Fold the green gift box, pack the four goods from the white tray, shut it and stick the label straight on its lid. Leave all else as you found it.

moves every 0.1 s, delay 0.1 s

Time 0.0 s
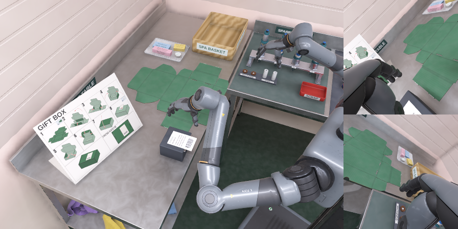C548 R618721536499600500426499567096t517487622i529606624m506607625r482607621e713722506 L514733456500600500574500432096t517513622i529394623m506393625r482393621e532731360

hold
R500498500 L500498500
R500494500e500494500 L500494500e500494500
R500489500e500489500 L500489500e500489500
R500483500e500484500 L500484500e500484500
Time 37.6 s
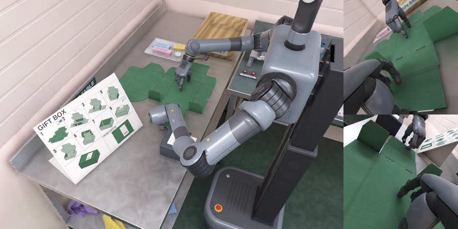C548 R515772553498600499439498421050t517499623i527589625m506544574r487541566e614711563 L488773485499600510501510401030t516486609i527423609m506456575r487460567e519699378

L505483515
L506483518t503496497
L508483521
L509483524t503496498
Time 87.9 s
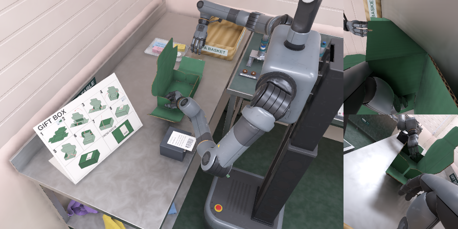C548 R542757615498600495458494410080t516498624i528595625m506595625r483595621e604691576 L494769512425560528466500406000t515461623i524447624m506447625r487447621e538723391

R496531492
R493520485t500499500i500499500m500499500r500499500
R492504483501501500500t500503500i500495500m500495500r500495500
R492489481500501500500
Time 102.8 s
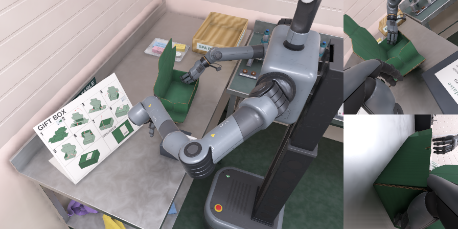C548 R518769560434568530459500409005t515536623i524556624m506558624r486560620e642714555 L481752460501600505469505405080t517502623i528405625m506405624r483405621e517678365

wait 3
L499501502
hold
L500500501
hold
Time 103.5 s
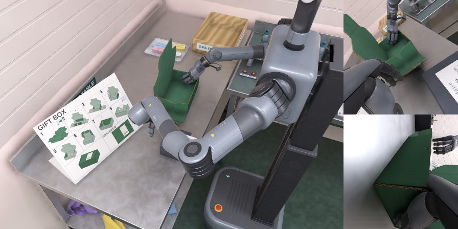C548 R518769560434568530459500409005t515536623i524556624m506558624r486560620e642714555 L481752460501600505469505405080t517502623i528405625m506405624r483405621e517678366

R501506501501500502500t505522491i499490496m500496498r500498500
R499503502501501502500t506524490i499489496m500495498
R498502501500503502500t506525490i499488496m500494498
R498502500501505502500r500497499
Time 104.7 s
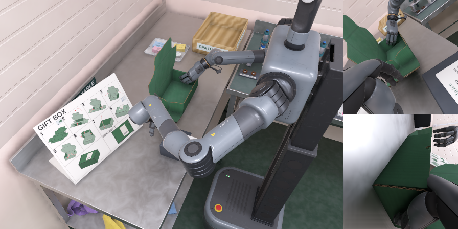C548 R517769560437568537450500414004t515536623i524555624m506558624r486559621e643718549 L481752460501600505469505405080t517502623i528405625m506405624r483405621e517678366

Rt507535482i499483492m500491496r500495498 L491528492
Rt507536481 L493535495500501500500
L497536502
L503531512
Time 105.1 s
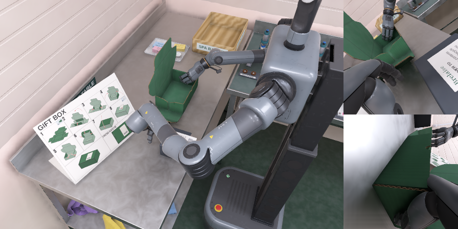C548 R517769560437568537450500414003t515536623i524555624m506557623r486559620e643718549 L479763458502600505468506406080t517502623i528405625m506405624r483405621e517683368

L506521519
L508503521e495502510
L507488520501500500500t500496500i500503500m500503500r500503500
L506484516505500498500i500502500m500502500r500505500
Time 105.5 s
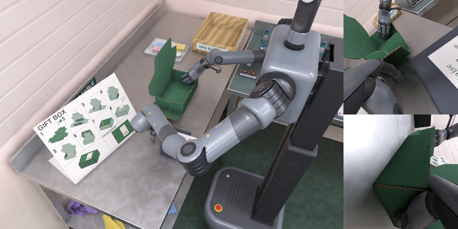C548 R517769560437568537450500414003t514537623i524555624m506558623r486559620e643718549 L482769466502600505468506406080t517502623i528405625m506405624r483405621e516689373

L506487512510500496500t501485501i499508501m500505500r501507500
L506489510513500496500t501473499i499515500m500509500
L506488513514500496500t502461494i498523499m500513499
L508484520512500496500i499519498m500512499
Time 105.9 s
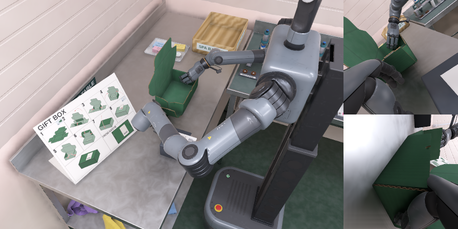C548 R517769560437568537450500414003t514536623i524555624m506558623r486559620e643718549 L485763472506598520468521408050t517482624i527417625m506413624r484412621e517689372

L510481526510500496500t499519501i501491500m500496501
L511480529508500497500m500490501e497503507
L512482530507500497500m500488501e496502508
L512485531506500498500m500492500e495504511
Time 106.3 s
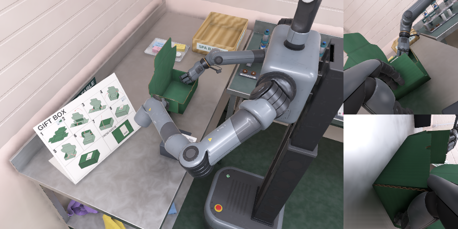C548 R517769560437568537450500414003t514536623i524555624m506558623r486559620e643718549 L490754483511593534470536412057t517488624i527415625m506414625r484412621e518692373

L513488533505501498500m500494500e495505514
L513493534
L513497535501500499500t500499500i500501500m500501500r500501500
L513503534t501496500m500501500
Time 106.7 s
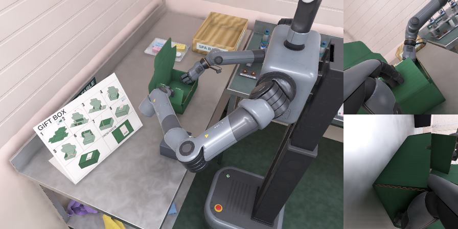C548 R517769560437568537450500414003t514536623i524555624m506558623r486559620e643718549 L496749497514591539470541414067t516494624i527413625m506408625r484412621e515694379

L512508532500499501500t501488500i500506500m500504500r500503500
L509515527498499503500t501476497i499512499m500507499
L506520521495499506500t502472495i499515498m500510499r500505500
L502522515493499510500t502475494i499516498m500513499e491492517
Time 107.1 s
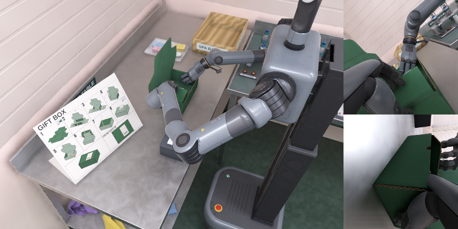C548 R517769560437568537450500414003t514536623i524555624m506557623r486559620e643718549 L501754510511592537470539413045t517479623i526422624m506414624r484415621e513696389

R500507499501501502500 L501522513492499513500t500506501i500501501m500501501r500502500e490490516
L500522512492499515500m500503501r500505500e494496515
R499507499i499482491m500493496r500497499 L499520511492499516500t500499501i500499501r501508500
L496516506493499517500t502480497i499508498m500506499r501510500
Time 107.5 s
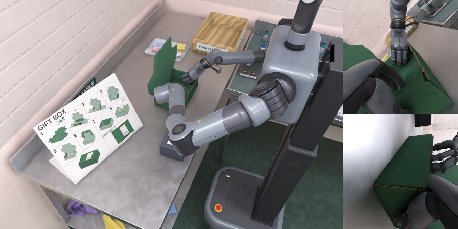C548 R517769560437568537449500414003t514536623i524555624m506557623r486558620e643718549 L500761513492596526465521409048t516487624i526425625m506420625r484420621e509693395

R499507498 L494514501495500518500t503466492i499515496m500507498
R499507498 L493513500497500517500t505458487i499518495m500509498
L494513501498501515500i499515496m500507498
L495512503499502512500t504467488i499515496m500508499r500505500
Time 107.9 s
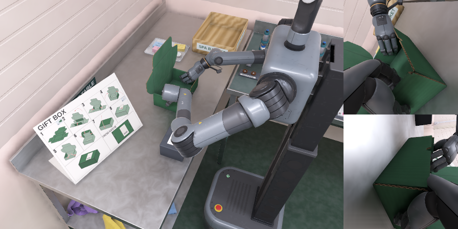C548 R517769561438568539448501415003t515535623i524554623m506556623r486558620e643719549 L496766512467593518463505407022t516472621i525437622m506429623r485428621e512698397

L494513502500501510500m500505499
L491513501500501506500
L490512500500501503500t505474490
Ri499483492m500495498 L487511500500500502500t506472488i499515495m500505499r500502500
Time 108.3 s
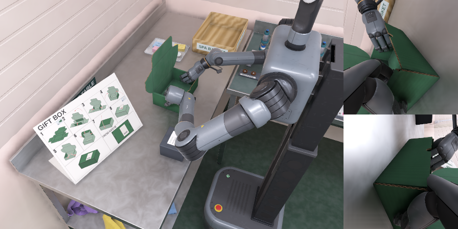C548 R517769561439568540447501415004t515534623i524554623m506555622r487557620e643719548 L494767512456588519461500408010t515464620i525440622m506435622r486433621e514702396

L487511499500500502500t506474489r500505500
L489510499i499516495m500505500r501506500
Rr500499500 Lt506477490m500504499
Lr501507498
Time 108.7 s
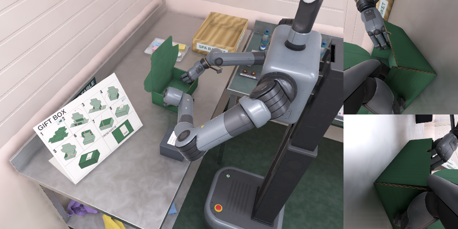C548 R517769561439568541446502416004t515534623i524554623m506555623r487556619e643720547 L492768512454586521460501408004t514460619i525441622m506438622r486436622e515702396

hold
Rm500496498
hold
L492510499499499500500
L492509498502499499500
L491508498505499498500
L491508497507499496500
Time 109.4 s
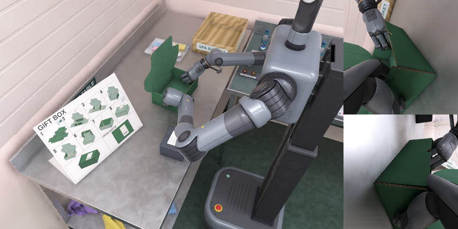C548 R517769561439568541446502416004t515534623i524554623m506555623r487556620e643720547 L492768512455586524460504408003t514460619i525441623m506438622r486436622e515702395

L491507497509499496500
L491506497509499496500
L492506498507499497500
L492505498504498498500i499516494m500506498r501510496
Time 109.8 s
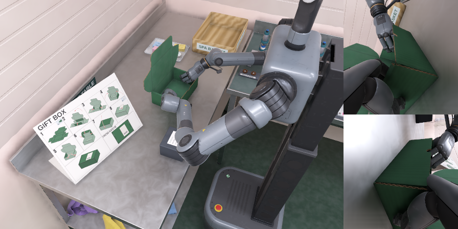C548 R517769561439568541445502416004t515534623i524554623m506555623r487556620e643720547 L492768512461585535460518410003t514458619i525441623m506437623r486434622e516703391

hold
L493505499
hold
L493505499500499501500
L495506499499499505500
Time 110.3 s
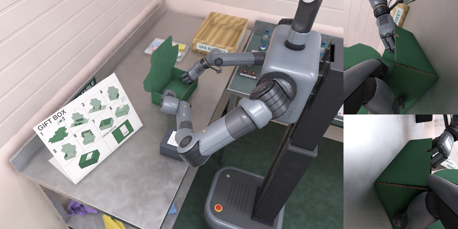C548 R517769561439568541445502416004t515534623i524554623m506555623r487556620e643720547 L492768511462585537461521410003t513458619i525441623m506437623r486433622e517703390

L497507500498498510500
L499508501497498513500
L500509501497498516500
L501510501497497517500t508477489r501508497
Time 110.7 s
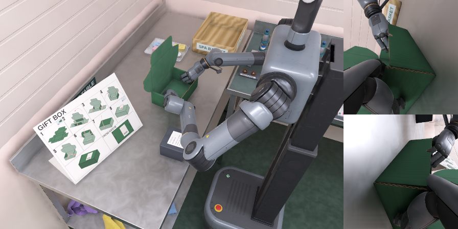C548 R517769561439568541445502416004t515534623i524554623m506555623r487556620e643720547 L492768512449579534459513409003t513459619i525442623m506438623r486435621e522709390

L502511501496497516500
L502512501497498512500
Rt506538480m500497499 L501514500498499507500
L501517500
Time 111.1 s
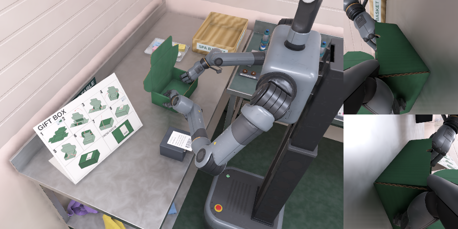C548 R517769561439568541446502416004t515534623i524554623m506555623r487556620e643720547 L492768512433568530461502408004t513462620i524443623m506440622r486439620e533719391

L500520499498500502500
L501520500
R499507497
Rt506539480
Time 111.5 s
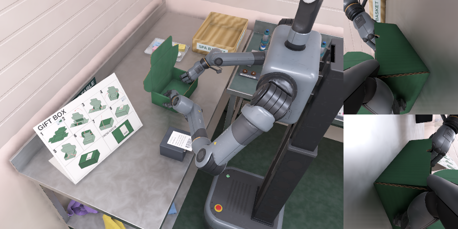C548 R517769561439568541446502416004t515534623i524553623m506555623r487556620e642720547 L492768512433568530461502408004t513462621i524444622m506441621r486440620e533719392

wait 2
L500521499t507479491i499509496m500499500r500502500
L500523499t506486495i500505498m500497501r500501500
Lt506493499i500501500m500495502r500500501
R499507496 L501520498t505497500i500499501m500495502
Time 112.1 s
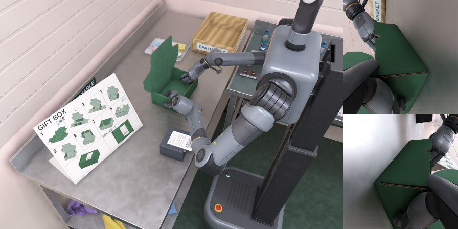C548 R517769561439568541446502416004t514534623i524553623m506555623r487556620e642720547 L492769512434569531460503408005t512463621i524444622m506440622r486440620e532719392

L501511498t505498500i500497501m500496501
L499502498t504499500i500497501m500497501
L498501499t503499500i500497501
Lt501500500m500498501
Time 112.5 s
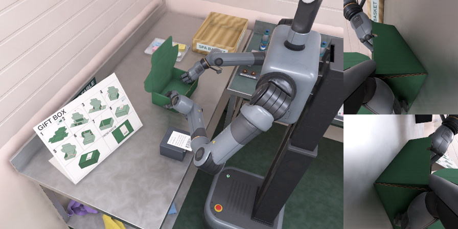C548 R517769561439568540446501416004t514534623i524554624m506555623r487556620e643720547 L493770512434570529460501408013t516467622i525441623m506434623r486440621e532719392

L497503499t499500500
Lt499500500
L497504499500499502500t499497499i500501499
L497507499t501485495i499508497m500504498r500502499
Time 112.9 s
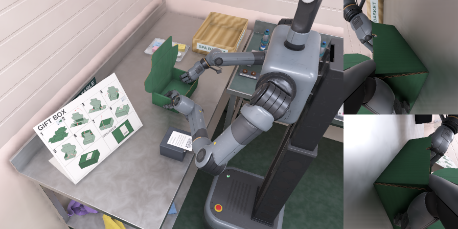C548 R517769561439568540446501416004t514535623i524554624m506555623r487556620e643720547 L493769512433568530460501408017t516469623i525439624m506433624r486440621e533720392

L498511500t502473489i499515494m500508497r500504499
L500514501t504468485i499518493m500509497r500504499
L500517501t506468485i499513494
L500517501t507467485i499512495m500505499r500503499
